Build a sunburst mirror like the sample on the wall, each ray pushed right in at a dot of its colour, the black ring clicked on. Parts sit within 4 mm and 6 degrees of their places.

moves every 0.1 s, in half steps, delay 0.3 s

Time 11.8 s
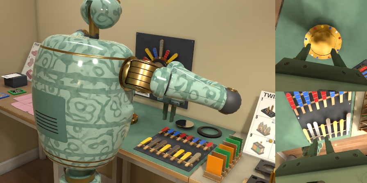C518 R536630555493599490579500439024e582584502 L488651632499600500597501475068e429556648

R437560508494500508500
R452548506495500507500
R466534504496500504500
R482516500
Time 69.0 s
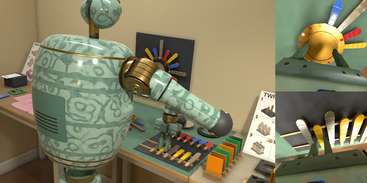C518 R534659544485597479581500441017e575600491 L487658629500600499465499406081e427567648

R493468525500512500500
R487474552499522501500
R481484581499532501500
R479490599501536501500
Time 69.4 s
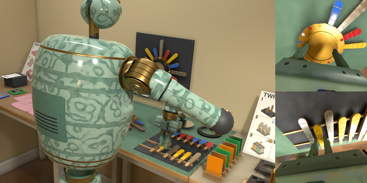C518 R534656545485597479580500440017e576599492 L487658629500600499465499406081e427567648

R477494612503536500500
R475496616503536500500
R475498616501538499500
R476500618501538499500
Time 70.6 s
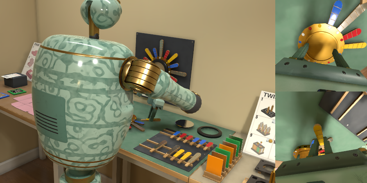C518 R522653612474596495516499401017e559601543 L487658629500600499465499406081e427567648

R496516528
R498506510501506499500
hold
hold
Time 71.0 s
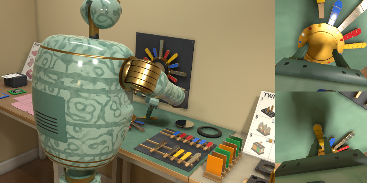C518 R519658627474596501494499400017e547600555 L487658629500600499465499406081e427567648

hold
hold
hold
hold
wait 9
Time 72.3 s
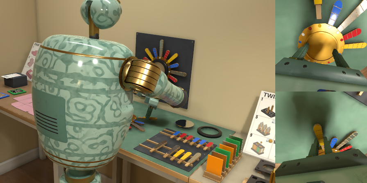C518 R519658627474597501493500400017e546600555 L487658629500600499465499406081e427567648

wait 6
R497510500
R494520500500500497500
R493516498
R492506500
R489500499
R484500501
R477498502
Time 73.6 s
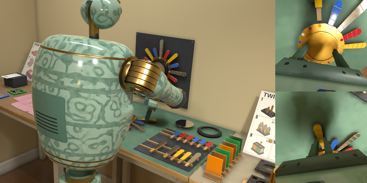C518 R518661627475597501493500400017e545601556 L487658629500600499465499406081e427567648

R472498501
R470500500
R477500502
R484498501
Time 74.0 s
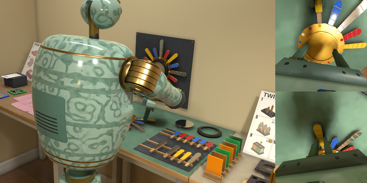C518 R516661628475597501493500400017e543601556 L487658629500600499465499406081e427567648

R489498499
hold
R497500500500500500510
R497500500501500501506
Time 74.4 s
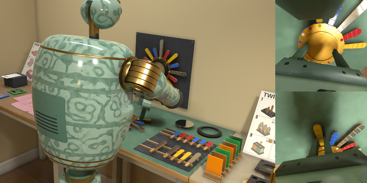C518 R511661628475597501493500400017e541602557 L487658629500600499465499406081e427567648

R499498499
R503484497500500500500
R506468495500498500500
R521462481500484500500
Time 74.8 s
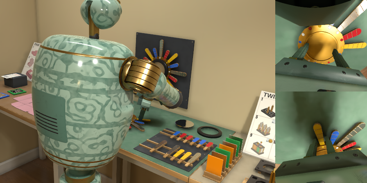C518 R510661628475597502493500400023e541602557 L487658629500600499465499406081e427567648

R538466461500470500500
R557474441500462500500 L499500499500506500500
R569484427500460500500 L499500499500510500500
R578492419499460501500 L499500499500514500500
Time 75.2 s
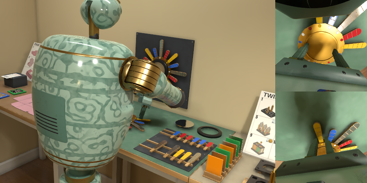C518 R512656627475597501498500400023e545600556 L487658629500600499465499406081e427567648

R584498414497460500500 L500500500500516500500
R584500414499460499500 L500500500500516500500
R584500414500460500500 L500500497501516501500
R584500414499462501500 L500500497501516501500
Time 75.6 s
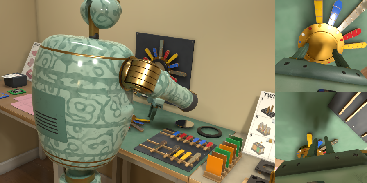C518 R525652613475597494525501403023e557600545 L487658629500600499460499408081e426567649

R584500414497462500500 L499500499500516500500
R577504421499460499500 L496500498500516500500
R568508429499460499500 L499500499501518501500
R554510444497460500500 L500500500501516501500
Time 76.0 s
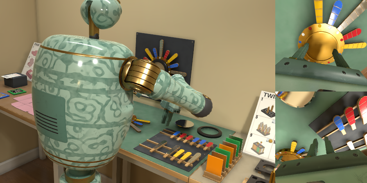C518 R542652595478597488551501414023e568600530 L487658629500600499451499413081e426567649

R542508460499464501500 L499500499500516500500
R523504477500476500500 L496500498500516500500
L499500499501514501500
L500500500501512501500
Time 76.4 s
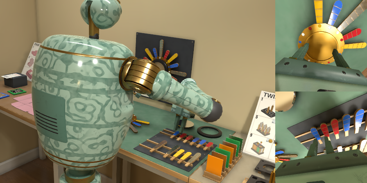C518 R556654580482597482573500432023e574599518 L487658629500600499441500419081e426568649

L500500500500510500500
hold
L499500499500504500500
hold
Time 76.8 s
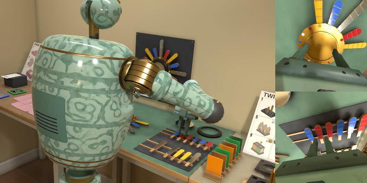C518 R559654577484597480580500440023e574599516 L487658629500600499434500425081e426568649

hold
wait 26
R500510500
R500520500499498501500
R500522503
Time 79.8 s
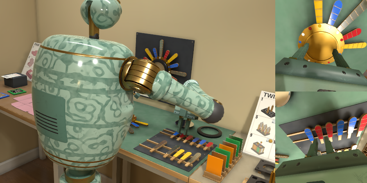C518 R559654577484597480580500440023e574599516 L487658628500600499432500426081e426568649

R501518504
R507512507
R507506510
R505500509
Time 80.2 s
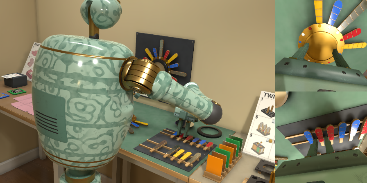C518 R559658578484596479580500440023e573600517 L487658628500600499432500426081e426568649

hold
hold
R500500500501500499477
hold
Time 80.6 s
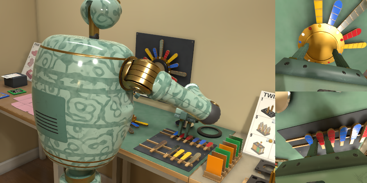C518 R561659580484596479580500440023e572601519 L487658628500600499432500426081e426568649

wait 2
R499496499
R499484499
R497470503500502500500
R483468517499516501500
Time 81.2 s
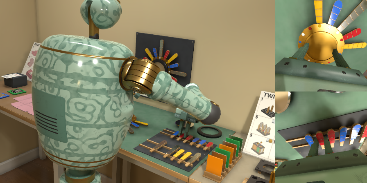C518 R561659580484597479580500441019e572601519 L487658628500600499432500426081e426568649

R467474535499530501500
R449484554500538500500
R437488567500540500500e474504555
R429494574500538500500
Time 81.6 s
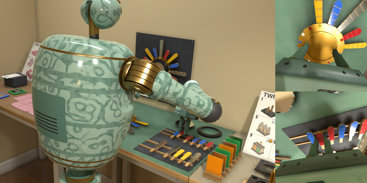C518 R560655581483597480578500437019e573599520 L487658628500600499432500426081e426568649

R428498578500538500500
R430500578501538499500
R429498580503540500500
R428498578503540500500
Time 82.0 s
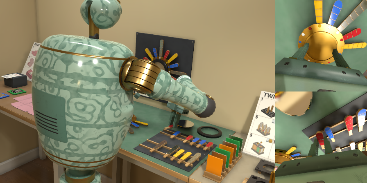C518 R548652594478596485557500418019e568599531 L487658628500600499432500426081e426568649

R429500577500540500500
R435510571500538500500
R443520565503538500500
R455526551503540500500
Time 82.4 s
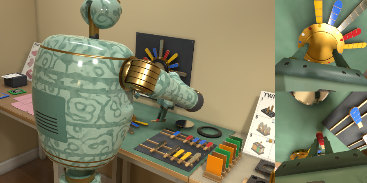C518 R533653611475596491532500405019e559599545 L487658628500600499432500427081e426568649

R467524538501538499500
R483514520501524499500
hold
hold
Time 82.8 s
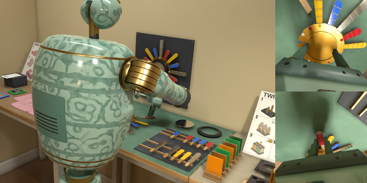C518 R521656625474597498504499400019e548599554 L487658628500600499432500427081e426568649

hold
R500500500
hold
hold
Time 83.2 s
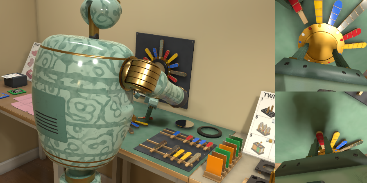C518 R519658628474597502493500400019e546600555 L487658628500600499432500427081e426568649

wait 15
R496510498
R495518497500498500500
R493516498
R493506501
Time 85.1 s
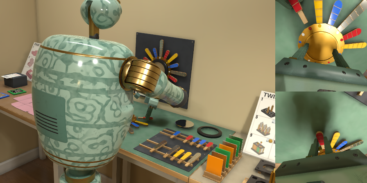C518 R519658628474597501494500400019e546600556 L487658628500600499432500427081e426568649

R489500499
R484498501
R479498500
R473498500
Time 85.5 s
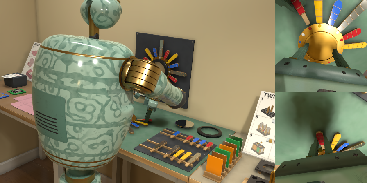C518 R518661628474597501495500400019e545601556 L487658628500600499432500427081e426568649

R473500500
R476500500
R483498499
R489498499
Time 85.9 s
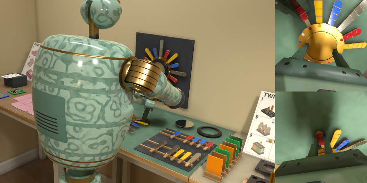C518 R514661628475597501494500400019e543601556 L487658628500600499432500427081e426568649

R494500500
R497500500500500500510
R497500500500500500505
hold
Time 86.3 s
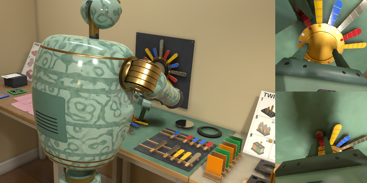C518 R510661628474597501495500400019e542602557 L487658628500600499432500427081e426568649

hold
R501496499
R501482499
R503468495501498501500
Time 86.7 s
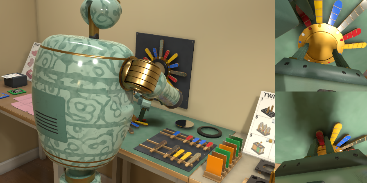C518 R510661628475597501495500400024e541602557 L487658628500600499432500427081e426568649

R506464473501488501500
R511466447500478500500
R517476420499470499500 L499500499500506500500
R520484402500464500500 L499500499501510501500
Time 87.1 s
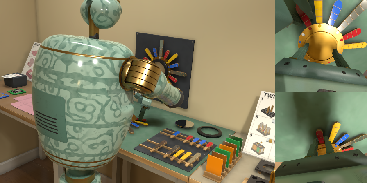C518 R510658628474597501495500400024e543601557 L487658628500600499432500427081e426568649

R522494389499462501500 L500500500501512501500
R522498384499462501500 L499500499500514500500
R522500381497464500500 L497500500500516500500
R524500382497464500500 L499500499500516500500
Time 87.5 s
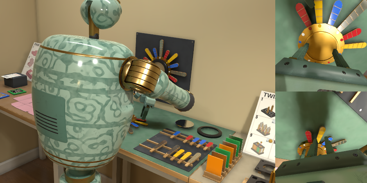C518 R513653613475597497514501401024e554602547 L487658628500600499430500428081e426568649

R524502382497462500500 L503500500501514501500
R524502382497462500500 L501500499501514501500
R524502382497462500500 L499500499500516500500
R523502385499462501500e528498411 L499500499500516500500
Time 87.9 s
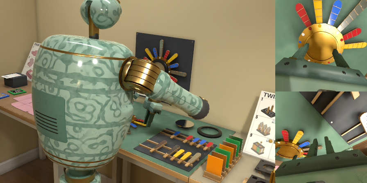C518 R518652589476597491539501408024e566603531 L487658629500600499424500435081e425569649

R522504392499464501500e519498413 L499500499500514500500
R519508405497466500500 L500500500501514501500
R516510424499468499500 L500500500501514501500
R512510444499472499500 L497500500501514501500
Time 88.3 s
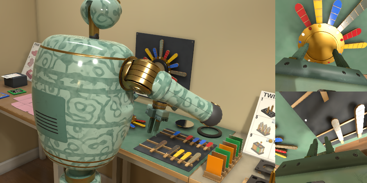C518 R522652565479597485562501422024e573602513 L487658628500600499418500443081e425569649

R505504469 L496500498501514501500
R501502489499494501500 L497500500500514503500
L499500501499512501500
R500500500 L499500499500510500500
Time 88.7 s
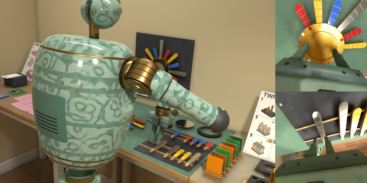C518 R526654549484597480578501438024e575601500 L487658628500600499413500451081e425569649

hold
hold
hold
hold
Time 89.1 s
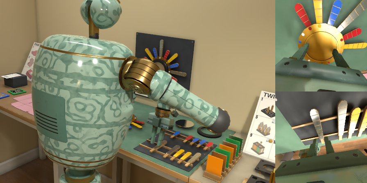C518 R526654548484596479580501440024e575601499 L487658629501600499409500458081e425570649

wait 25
R500510497
R500518497500498497500
R501522499
R503518503
R507512507
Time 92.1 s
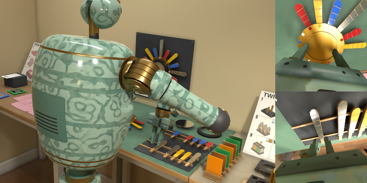C518 R526655548484596479580501440024e575601499 L487658628500600499409500459081e425570649

R508506512
hold
hold
R500498500
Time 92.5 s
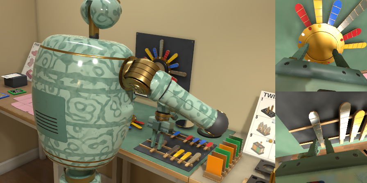C518 R527659548485597479580500441024e574603499 L487658628500600499409500459081e425570649

R500498500500500500476
hold
hold
hold
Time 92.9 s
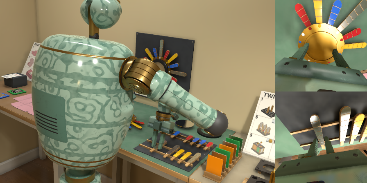C518 R527659549485597479580500440024e574603499 L487658628500600499409500459081e425570649

R499492499
R499476499
R498468513500506500500
R495472537500518500500
R492480563500528500500
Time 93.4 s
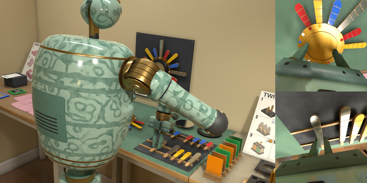C518 R527659550485597479580500440017e574603499 L487658628500600499409500459081e425570649

R488486586501534501500
R486492598501536501500
R486496607501538501500
R485498610501538499500e469510579
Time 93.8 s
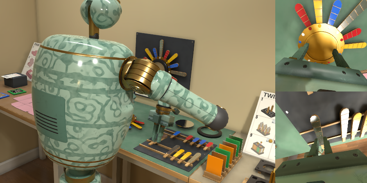C518 R527653557483597481573499432017e575601506 L487658628500600499409500459081e425570649

R485498610501538499500e465510577
R487498611503538500500
R487498611503538500500
R485498612503538500500
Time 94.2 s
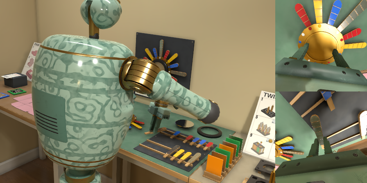C518 R524652578478596486553499415017e571602522 L487658628500600499409500459081e425570649

R485500612501538499500
R488506607501536499500
R489518599503536500500
R490524582503534500500
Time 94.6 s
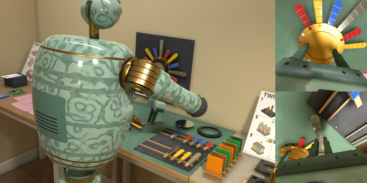C518 R522652601475596492528499404017e562601538 L487658628500600499409500459081e425570649

R492526560503530497500
R496520538503522497500
R499510517
hold
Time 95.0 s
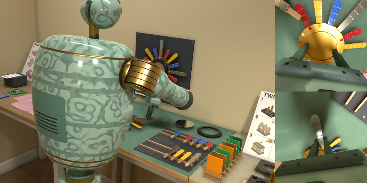C518 R519655622473596498503499400017e550600552 L487658628500600499409500459081e425570649

hold
hold
hold
hold
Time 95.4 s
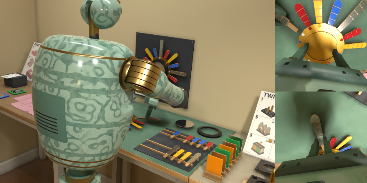C518 R519658627475597502493500400017e546600555 L487658628500600499409500459081e425570649

hold
R500498500500502500500
hold
R500498500500500500500
hold
R499500499
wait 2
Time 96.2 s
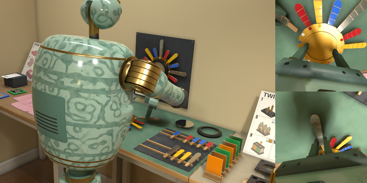C518 R519658627475597502493500400017e547600555 L487658628500600499409500459081e425570649

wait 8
R497510500500498503500
R493520501500496506500
R491516502
R491506502
R489500499
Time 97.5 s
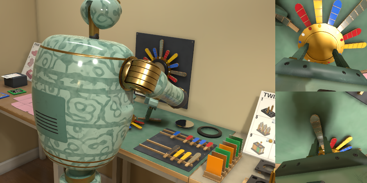C518 R519660627473596501494500400017e546600555 L487658628500600499409500459081e425570649

R486498499
R479498500
R472500501
R472498501
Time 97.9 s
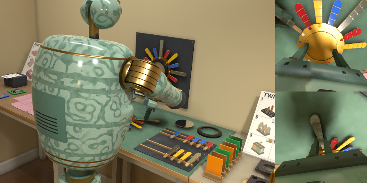C518 R517661628472596501494500400017e544601556 L487658628500600499409500459081e425570649

R476498500
R483498499
R489498499501500501500
R494498500
